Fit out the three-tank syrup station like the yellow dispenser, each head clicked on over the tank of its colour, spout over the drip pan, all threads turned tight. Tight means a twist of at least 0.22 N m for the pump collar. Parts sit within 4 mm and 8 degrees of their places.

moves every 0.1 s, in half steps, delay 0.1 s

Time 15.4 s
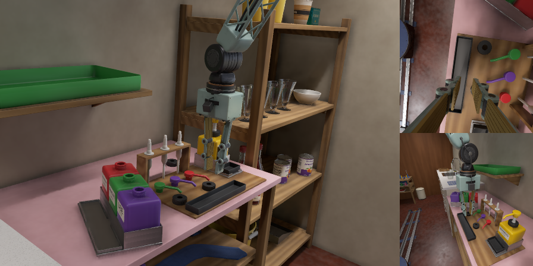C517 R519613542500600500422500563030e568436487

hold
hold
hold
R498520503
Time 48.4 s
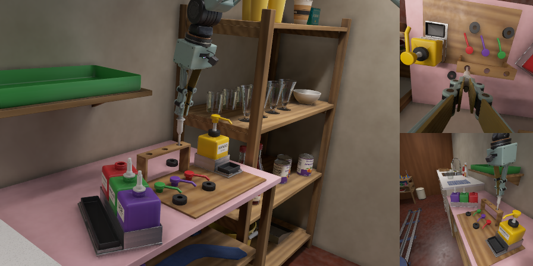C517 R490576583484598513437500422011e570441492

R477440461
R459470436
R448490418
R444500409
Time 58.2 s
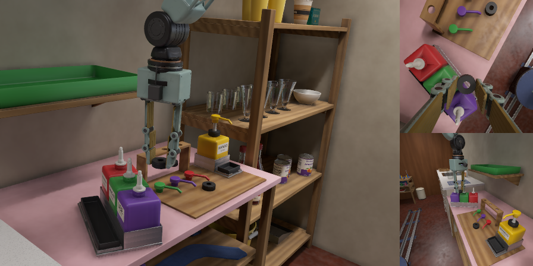C517 R479592499500600501596500472045e551426454

R478466457498420499500
R476472453498420499500
R472478445497422500500
R474486443497424500500
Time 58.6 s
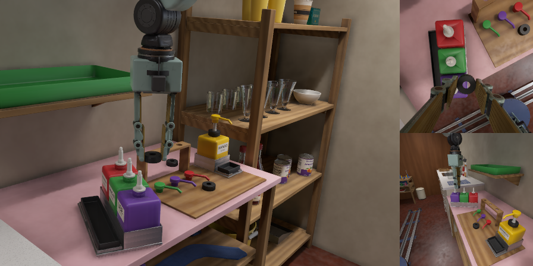C517 R473585487500600500593500538045e551422445

R474490446499426502500
R478500457500440500500
R485514470500462500500
R493520487497482500500
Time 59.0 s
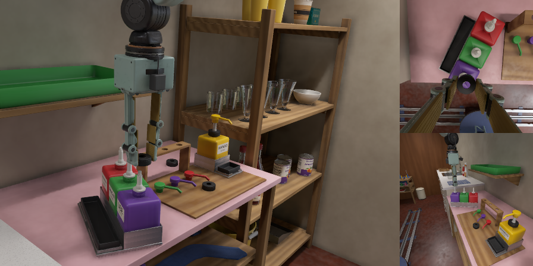C517 R469584478500600501569499572045e549421440

R498510496
R500500500499498502500
hold
hold
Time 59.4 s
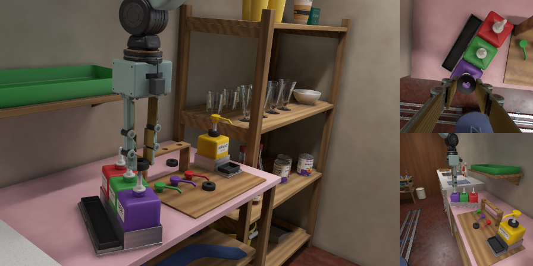C517 R469586477500600500565500576045e548422440

R501516498
R501534498
R500546500
R500546500
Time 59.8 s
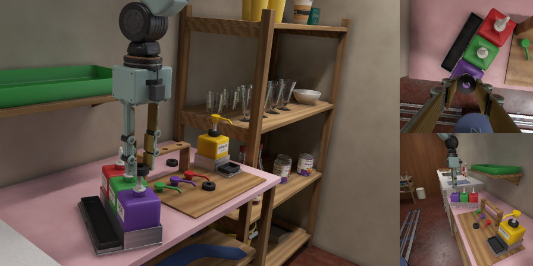C517 R469591477500600500565500576045e546424440

R500542500
R500540500
R500530500
R499522502
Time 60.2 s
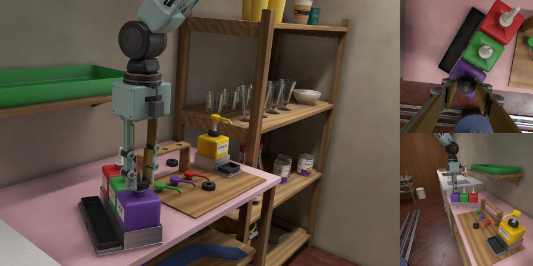C517 R469600477500600500565500576045e542429442

R500512500
hold
hold
R500506500500534500500
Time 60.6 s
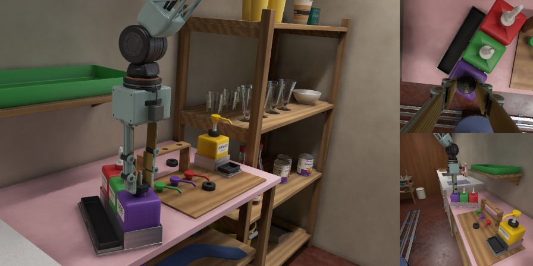C517 R469601477500600500565500576045e541430443

R500506500500568500500
R500506500500582500500
R500506500500584500500
R500506500500584500500
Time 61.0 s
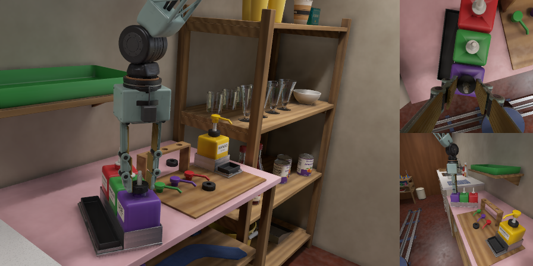C517 R469601477500600500595500530045e541430443

R500504500500582500500
R500504500500582500500
R500504500500582500500
R500504500500582500500
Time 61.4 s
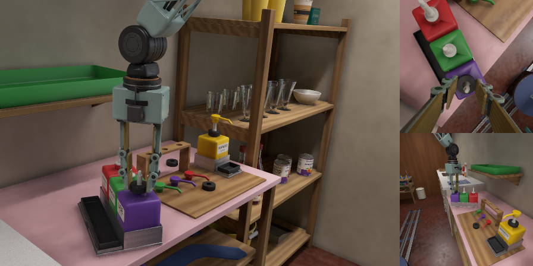C517 R469601477500600500597500477045e541430443

R500504500500582500500
R500504500500584500500
R500504500500584500500
R500504500500582500500
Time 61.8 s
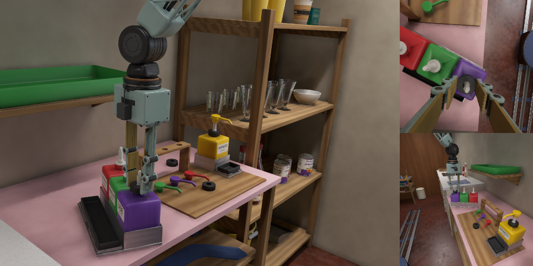C517 R469602477500600500560500420045e541431443

R500504500500582500500
R500504500500582500500
R500504500500582500500
R500504500500584500500
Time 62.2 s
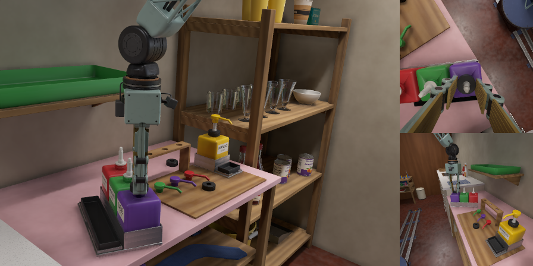C517 R469602477500600500504500400045e541431443

R500504500500584500500
R500504500500582500500
R500504500500582500500
R500504500500582500500
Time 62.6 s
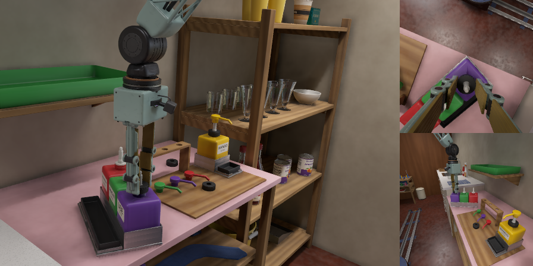C517 R469602477500600500452500412045e541431443

R500504500500582500500
R500504500500582500500
R500504500500584500500
R500504500500584500500
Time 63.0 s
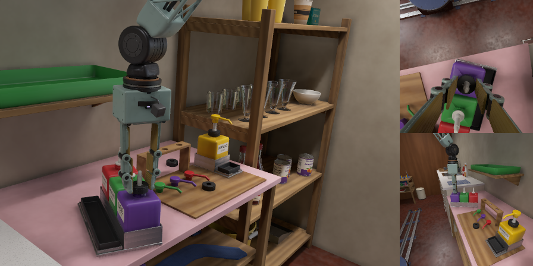C517 R469602477500600500407500463045e541431443

R500504500500582500500
R500504500500582500500
R500504500500584500500
R500504500500584500500
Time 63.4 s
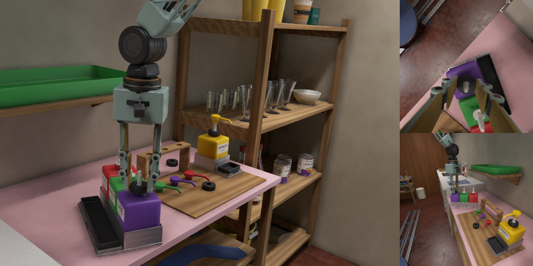C517 R469602477500600500401500515045e541431443

R500504500500582500500
R500504500500582500500
R500504500500582500500
R500504500500582500500
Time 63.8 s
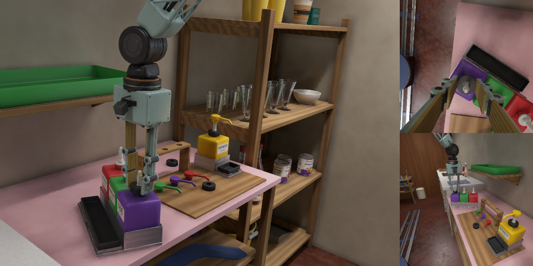C517 R469602477500600500433500575045e541431443

R500502500500584500500
R500502500500582500500
R500502500500582500500
R500502500500582500500
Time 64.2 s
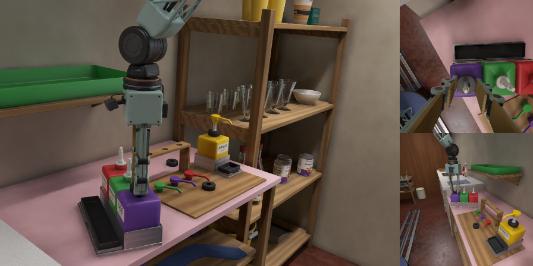C517 R469602477500600500489500599045e541431443

R500502500500572500500
R500502500500542500500
hold
hold
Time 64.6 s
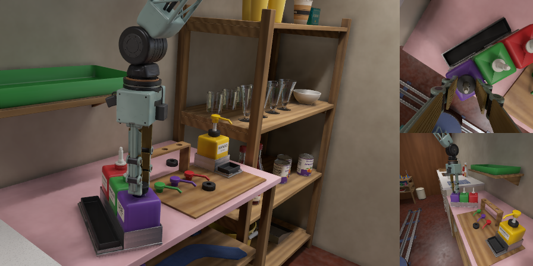C517 R469602477500600500523500597045e541431443

R500502500500500500510
hold
hold
hold
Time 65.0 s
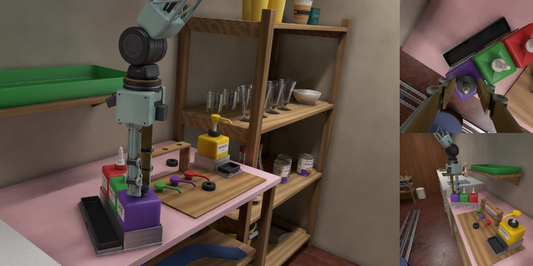C517 R469602477500600500523500597055e541431443

R500500500500498500500
R500500500500474500500
R500500500500442500500
R500500500500424500500
R500500500500420500500
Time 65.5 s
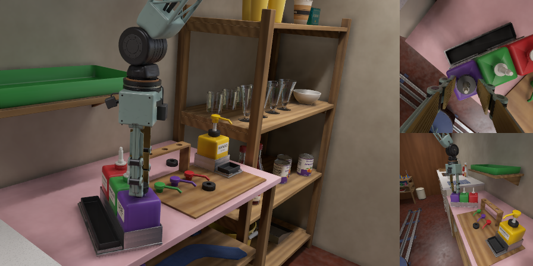C517 R469602477500600500495500600055e541431443

R500500500500418500500
R500500500500418500500
R500500500500420500500
R500500500500420500500
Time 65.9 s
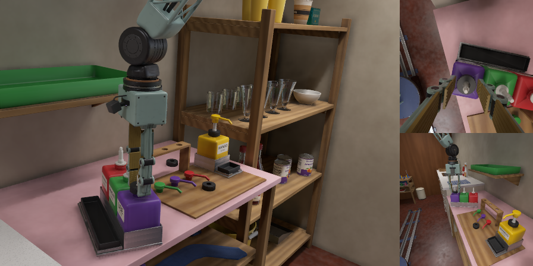C517 R469602477500600500438500579055e541431443

R500500500500418500500
R500500500500418500500
R500500500500418500500
R500498500500420500500
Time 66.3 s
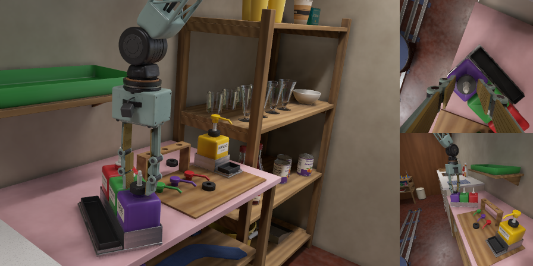C517 R469602477500600500404500529055e541431443

R500500500500420500500
R500500500500420500500
R500500500500418500500
R500500500500418500500
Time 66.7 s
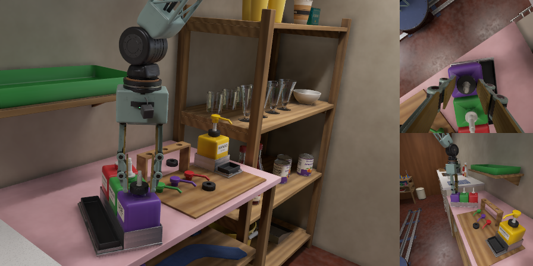C517 R469602477500600500403500476055e541431443

R500500500500418500500
R500500500500418500500
R500500500500420500500
R500500500500420500500
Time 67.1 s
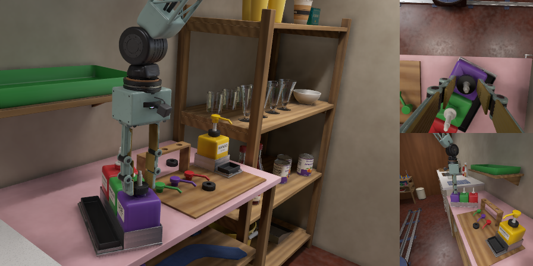C517 R469602477500600500435500424055e541431443

R500500500500420500500
R500500500500418500500
R500500500500418500500
R500500500500418500500
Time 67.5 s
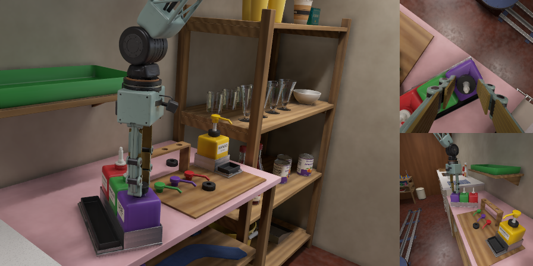C517 R469602477500600500489500401055e541431443

R500498500500418500500
R500500500500420500500
R500500500500420500500
R500500500500418500500
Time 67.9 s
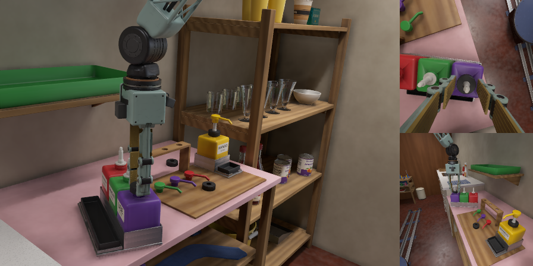C517 R469602477500600500549500413055e541431443

R500500500502418501500
R500500500500426500500
R500500500500454500500
hold
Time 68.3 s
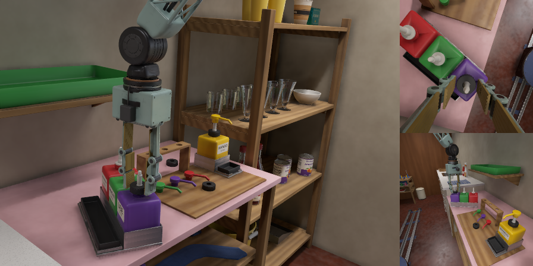C517 R469602477500600500589500455055e541431443

R500500500500498500500
hold
hold
R501500498500502500460
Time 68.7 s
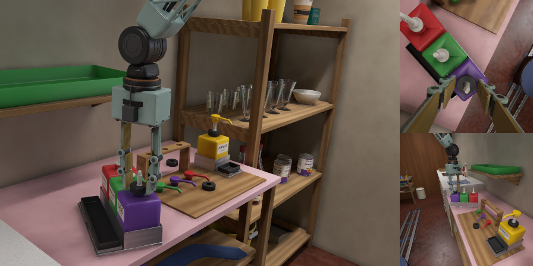C517 R468602477500600500593500462055e541431443

R500500500500500500460
R500500500500500500460
hold
R500500500500500500460
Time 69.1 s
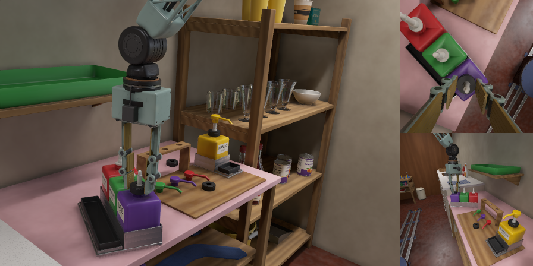C517 R469602477500600500592500462045e541431443

R500500500500500500490
R500500500500506500490
R500500500500534500490
R500500500500564500500
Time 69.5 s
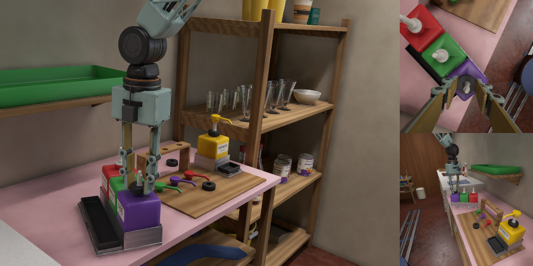C517 R469602477500600500591500457044e541431443

R500500500500578500500
R500500500500582500500
R500500500500582500500
R500500500500582500500
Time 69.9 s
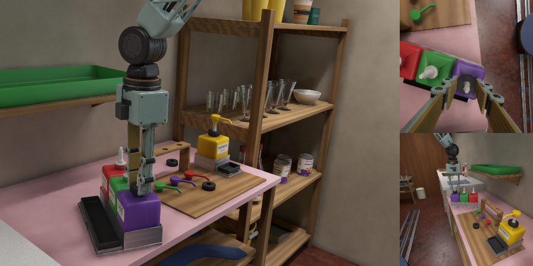C517 R468602477500600500552500415044e541431443

R500500500500582500500
R501500498500580500500
R501500498500580500500
R501500498500582500500
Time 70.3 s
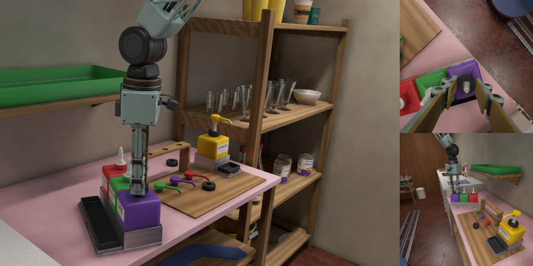C517 R468602477500600500494500400044e541431443

R501500498500582500500
R501500498501582498500
R501500498501582498500
R501500498501582498500
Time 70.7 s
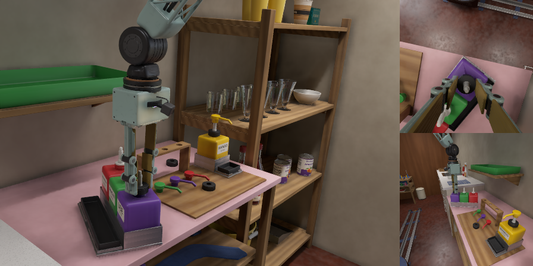C517 R468602477500600500437500422044e541431443

R501500498501580498500
R501500498501580498500
R501500498501582498500
R501500498500582500500
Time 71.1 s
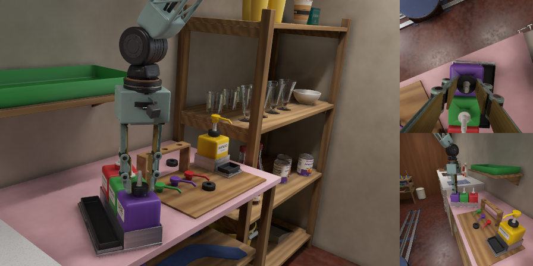C517 R469602477500600500402500480044e541431443

R501500498500582500500
R501500498498580499500
R501500498498580499500
R500500500500582500500
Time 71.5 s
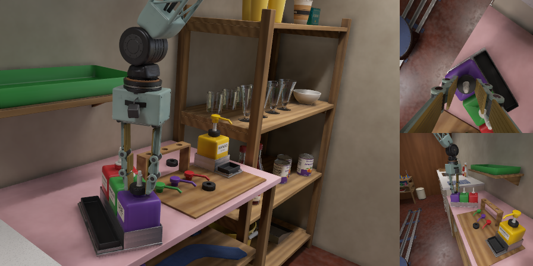C517 R469602477500600500405500532044e541431443

R501500498500582500500
R500500500498580499500
R500500500498582499500
R500500500500582500500
